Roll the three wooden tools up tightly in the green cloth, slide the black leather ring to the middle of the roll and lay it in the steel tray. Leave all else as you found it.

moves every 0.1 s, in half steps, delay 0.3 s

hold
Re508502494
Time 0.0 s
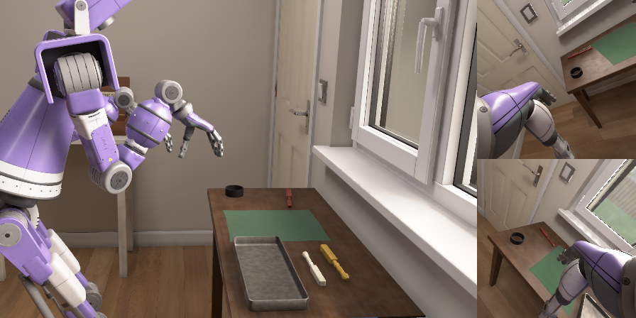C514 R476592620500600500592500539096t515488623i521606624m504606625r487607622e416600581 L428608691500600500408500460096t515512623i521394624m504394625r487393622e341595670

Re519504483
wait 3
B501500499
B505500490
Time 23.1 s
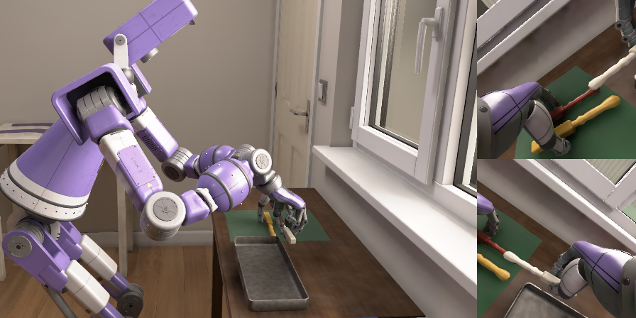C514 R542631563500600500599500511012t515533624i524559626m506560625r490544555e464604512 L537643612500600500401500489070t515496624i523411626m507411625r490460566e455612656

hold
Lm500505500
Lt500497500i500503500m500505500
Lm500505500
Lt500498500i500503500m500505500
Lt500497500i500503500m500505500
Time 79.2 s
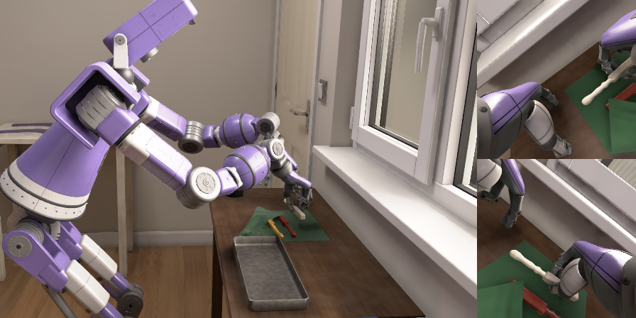C514 R553632613501600500596499526012t515533624i523561625m506560625r490541557e480600552 L544628654476597497404476489080t515501624i523406626m507406625r490459566e463594679

R486496392498508500500 L484510398503500480500
R486496392498508502500 L489510406501500484500
R488496396500508502500 L493514418502500490500
R489496400500508500500 L500514434500500494500
R489498400500508500500e467490427 L502514448
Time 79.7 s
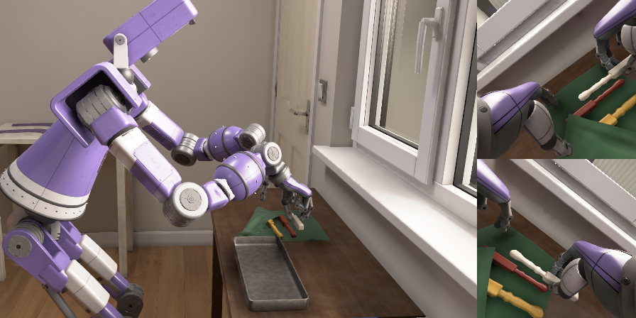C514 R549631583501600500598499519012t515533624i523561625m506560625r490544555e472604527 L539631625496600500401496488080t515501624i523406626m507406625r490459566e460604667

R489498416500506500500 L503510470
R492498438500506502500 L504504486
R497498462
hold
R500500498
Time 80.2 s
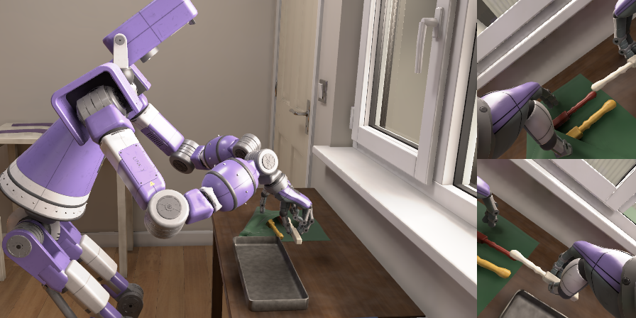C514 R546630560500600500599500513012t515533624i523561625m506560625r490544555e465603512 L539634612500600500401500488080t515501624i523406626m507406625r490459566e461606660

hold
hold
L500512500m500501500
L500524502
L500530500
L500528500
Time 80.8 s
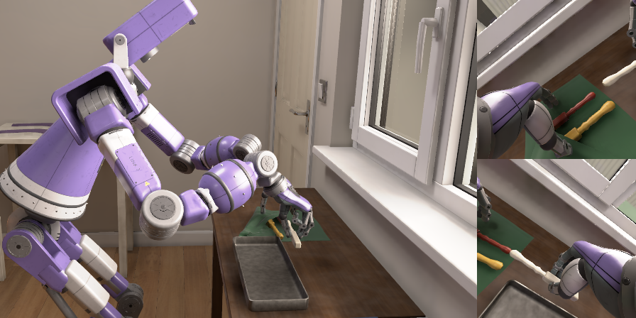C514 R545630555500600500599500511012t515533624i523561625m506560625r490544555e463602510 L539634611500600500401500489080t515501624i523406626m507406625r490459566e461606659

L500526500
L500522500e498502504
L500512500
hold
hold
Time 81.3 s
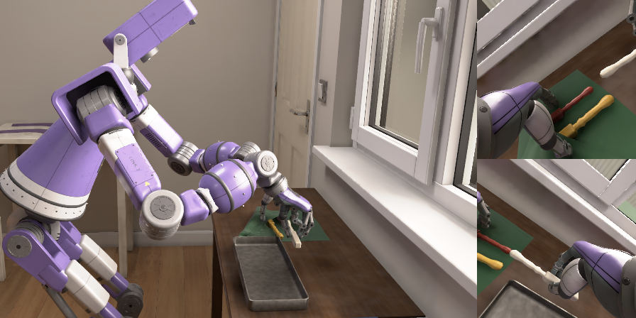C514 R545630556500600500599500511012t515533624i523561625m506560625r490544555e463602510 L539642611500600500401500489079t515501624i523406626m507406625r490459566e460607659

hold
L498502500t500493500i500504500m500505500
L496502500
L496500500m500505500
L496500500t500494500i501503500m500505500
L496500500t500494500i501504500m500505500
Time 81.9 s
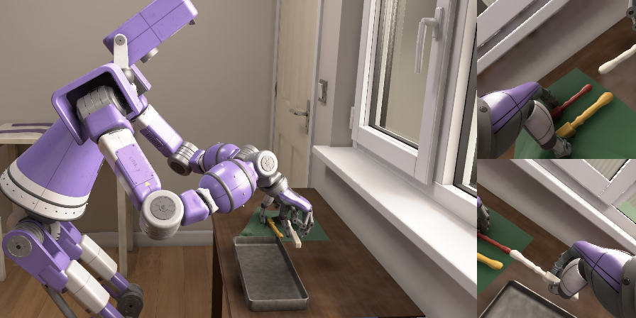C514 R546630556500600500599500511012t515533624i523561625m506560625r490544555e463602510 L539643611500600500401500489071t515496624i523409626m507410625r490459566e459608660

L496500500t500494500m500505500
L496500498t500495500i500504500m500505500
L496500498t500496500i500504500m500505500
L494500498t500496500i500504500m500505500
Lt500496500i500504500m500505500
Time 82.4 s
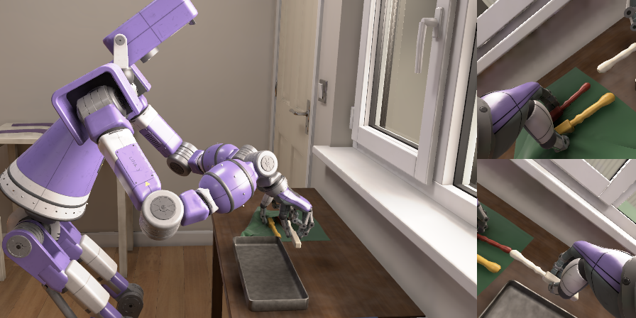C514 R545630556500600500599500511012t515533624i523561625m506560625r490544555e463602510 L538643611500600500401500488058t515488624i524414626m507417625r490459566e459608660

L496500500t500496500i500504500m500505500
L496500500i500505500m500505500
L496500500t500497500i500505500m500505500
L496500500t500496500i500505500m500505500
L496500500i500506500m500505500
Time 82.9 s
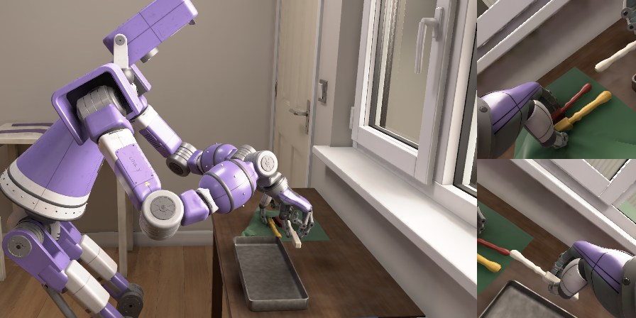C514 R545630556500600500599500511012t515533624i523561625m506560625r490544555e463602510 L537643611500600500401500488046t515483624i524420626m507424625r490459566e458608660

L496500500t500496500i500506500m500505500
Lt500497500i500506500m500506500
Lt500496500i500506500m500501500
Li500502499m500500499
Lt500495500
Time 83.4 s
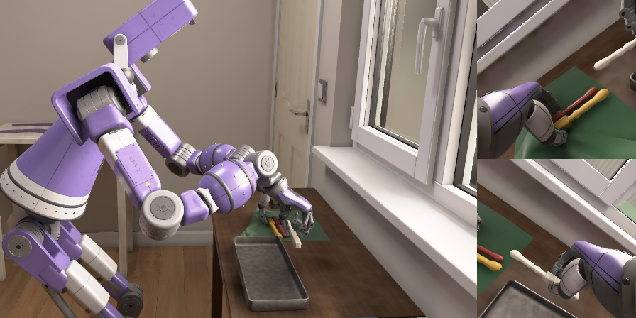C514 R545630556500600500599500511012t515533624i523561625m506560625r490544555e463602510 L536643611500600500401500488036t516480624i524428626m507430626r490459566e458609661

Rt500513496 Lt500494500
Lt500494500i499500500
Lt500493500
Lt500494499i499502500m499503500
Lt500489497i499506499m499506498r500500498
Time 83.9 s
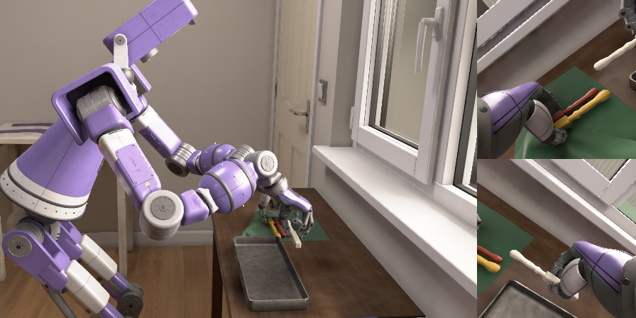C514 R545630556500600500599500511012t515533624i523561625m506560625r490544555e463602510 L536643611500600500401500488036t515479625i524428625m507429625r490459566e458609661

Lt501483496i499509499m499509498r500500497
Li499509498m500509497
Lr500500497
Lr500500497
hold
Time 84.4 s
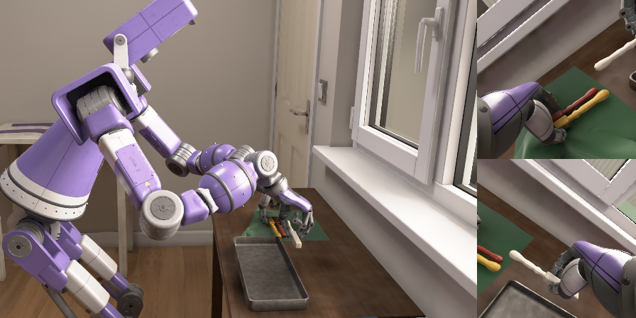C514 R545630556500600500599500511012t515533624i523561625m506560625r490544555e463602510 L536643611500600500401500488034t515478625i523428626m506429626r490459564e458609661

Lr500500497
hold
Lr500499497
hold
Lr500499498
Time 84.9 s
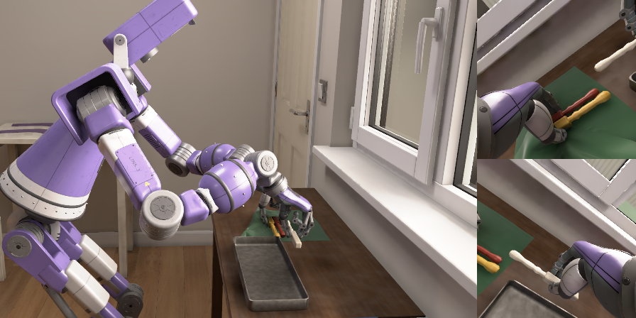C514 R545630556500600500599500511012t515533624i523561625m506560625r490544555e463602510 L536642611500600500401500488034t515478625i523429625m506429625r490459559e458609661

Lr500499498
Lr500499499
Lr500499499
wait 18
L500502500t501484496i500507499r500500501
L500500500t501490498i500503500m500503499r500501504
L500498500t500500499i500497500m500497500r500503507
L500494500t500504500i500495500m500495500r500501506
L500478500t500505500i500495500m500495500r500501506
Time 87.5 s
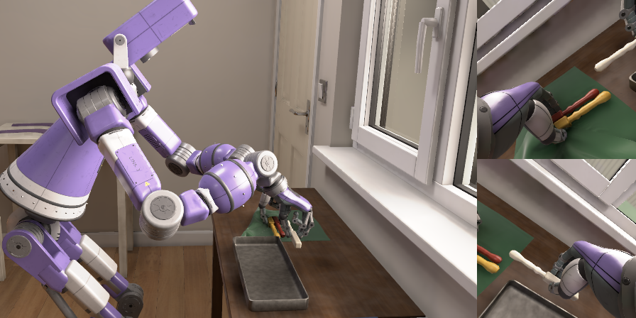C514 R545630556500600500599500511012t515533624i523561625m506560625r490544555e463602510 L536642611500600500401500488034t515478625i524429625m506429625r490457556e458609661

L500464500500502500500i500497500r500500504
L500458502500512500500i500499500m500499500r500501503
L498462506502522500500
L498474510500530500500
L498486512500536500500
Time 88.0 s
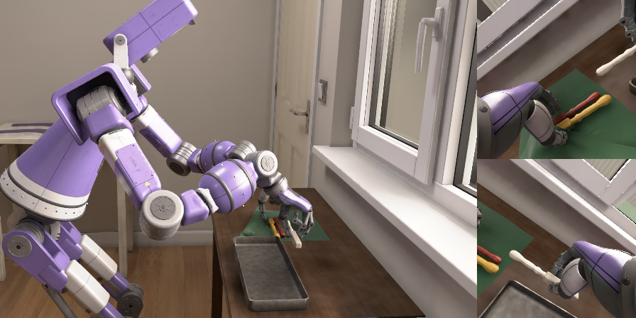C514 R545630556500600500599500511012t515533624i523561625m506560625r490544555e463602510 L536637611500600500400500490044t515483624i524423626m506423625r490460565e459607662

L496496512500538500500
L496498512500536500500
L498498512500536500500
L498498512500538500500
L498498512498536500500
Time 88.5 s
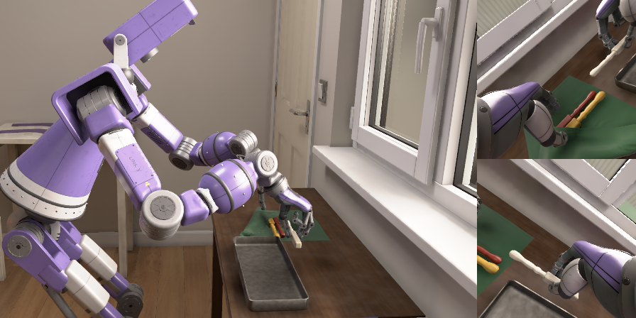C514 R545630556500600500599500511012t515533624i523561625m506560625r490544555e463602510 L535632613500600500401500516044t515483624i524423625m506423625r490460566e459605668

L498498514498536502500
L498498512500536502500e503478528
L496498512500538500500
L496500512500538500500
R500500500 L496500512500536500500
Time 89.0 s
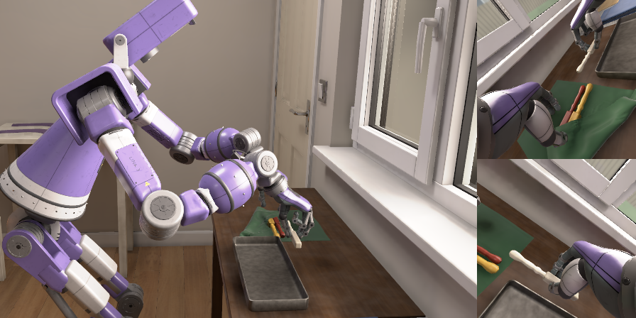C514 R545630556500600500599500511012t515533624i523561625m506560625r490544555e463602510 L535632617500600500412500548044t515483624i524423625m506423625r490460566e459601676

L498498512500536500500
L498498510498536500500
L498500510500532500500
L498498508500526500500
hold
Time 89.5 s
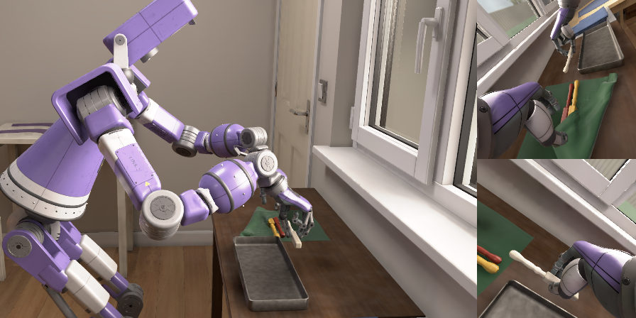C514 R545630556500600500599500511012t515533624i523561625m506560625r490544555e463602510 L534631620500600500433500574044t515483624i524423625m506423625r490460566e460596681

L500500502
hold
hold
Lt500496500i500503500m500503500
Lt500494500i500505500m500505500
Li500505500m500505500
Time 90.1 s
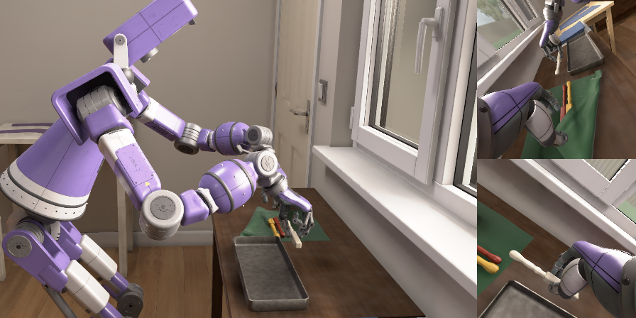C514 R546630556500600500599500511012t515533624i523561625m506560625r490544555e463602510 L534631621500600500447500585044t515483624i524423625m506423625r490460566e461594682

Rt502513496i499493498 Lt500495500i500505500m500505500
Lt500498500i500502500m500501500
Lt501493499i500504499m500503499r500500499
L500500500500502500500t500499500i500501500m500501500r500499500
Lt500494499i500504499m500504499r500500499
L500502500t500502500i500500501m500501500r500500501
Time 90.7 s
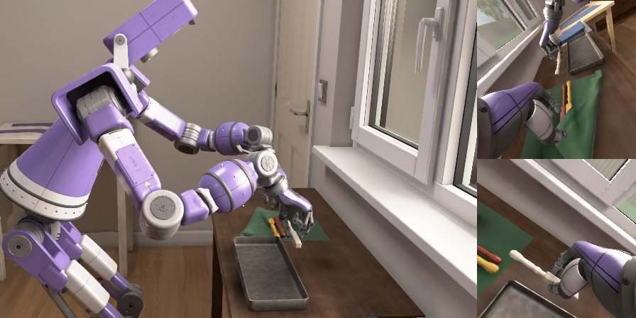C514 R546630556500600500599500511012t515533624i523561625m506560625r490544555e463602510 L534631621500600500447500585031t515476625i524430625m506430625r490460566e461594682

L500514502500502500500
L500526506500506500500
L500530506500508500500
L500526504500506500500
L500522502i500500499
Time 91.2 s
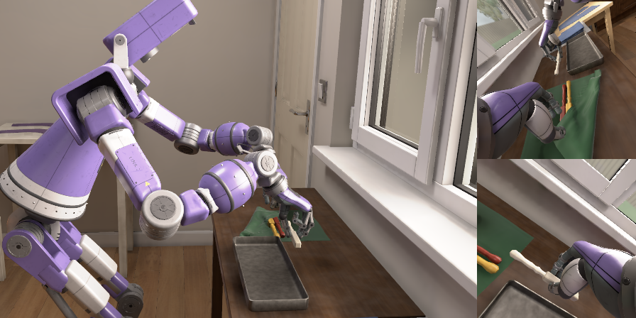C514 R545630555500600500599500511012t515533624i523561625m506560625r490544555e463602510 L534633622500600500449500586027t515474624i524432626m506432625r490460566e461595681

L500518502
L502512500
hold
L500502500t500497500i500501500m500501500
Lt500492499i500503500m500503500r500500498
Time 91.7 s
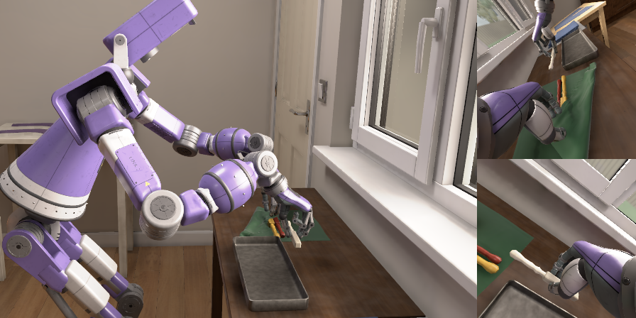C514 R546630556500600500599500511012t515533624i523561625m506560625r490544555e463602510 L534639623500600500452500588028t515475624i524432625m506432625r490460566e460596681

Lt501487497i499505499m500506498r500500497
Li499505499
Lt500495499m500503499r500500497
Lt499502501i500501501m500500501r500500497
Li500499501
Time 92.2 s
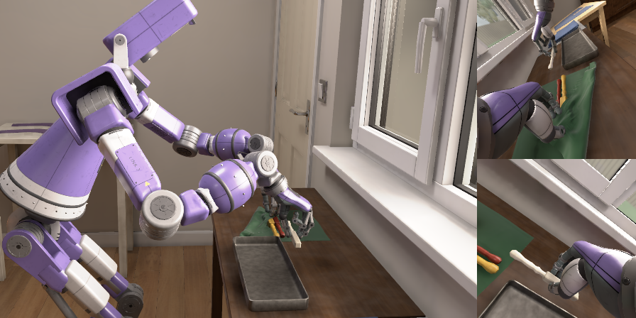C514 R545630555500600500599500511012t515533624i523561625m506560625r490544555e463602510 L534639623500600500452500588015t516466623i523435624m506436624r490460564e460596680

Lt500504501r500500497
Rt500513496 Li501500500r500499498
Lt500502501i501500500r500499500
Lr500499502
Lt500502501i500499501m500500501r500500503
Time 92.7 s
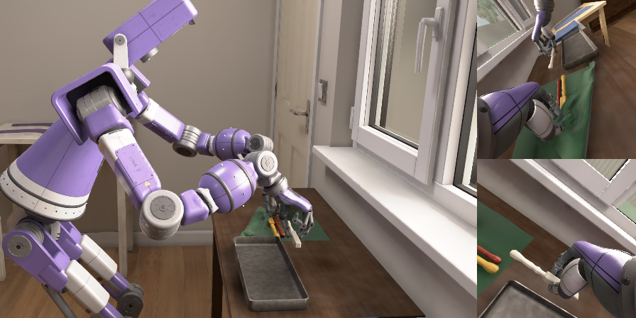C514 R545630556500600500599500511012t515533624i523561625m506560625r490544555e463602510 L534639623500600500452500588014t515467623i523437625m506437624r490460560e460596680

hold
L500502500500502502500t499500500r500501502
L502504500500502508500t500494499i500503500m500503499
L502504500502500512500t501487496i499506498m499506497r500500499
L500504500502500510500t502484495i499507498m499508497r500500497
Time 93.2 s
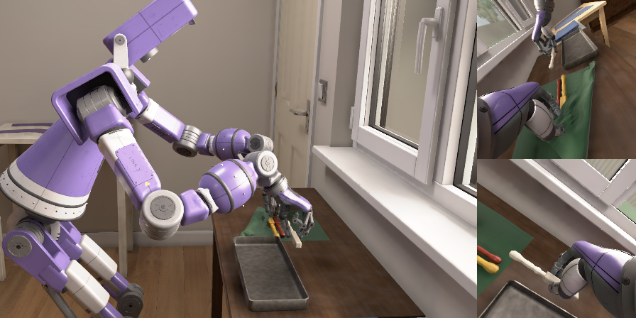C514 R545630556500600500599500511012t515533624i523561625m506560625r490544555e463602510 L534639623500600500452500588016t515469624i523438625m506437625r490459562e460596680

Lt501488496i499506498
Lm500504499r500500497
Li500503499r500499497
Lm500503499
Lt500496499i500503499r500499498
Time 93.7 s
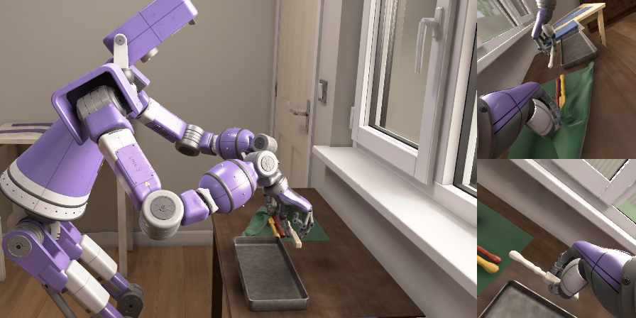C514 R546630556500600500599500511012t515533624i523561625m506560625r490544555e463602510 L534640623494600500453497588000t516455620i522444623m506444622r490460560e463595678

Lr500499498
Li500503500
Lt500495498m500503499r500499499
Li499504499m500504499
hold
Lt501494498m500504499
hold
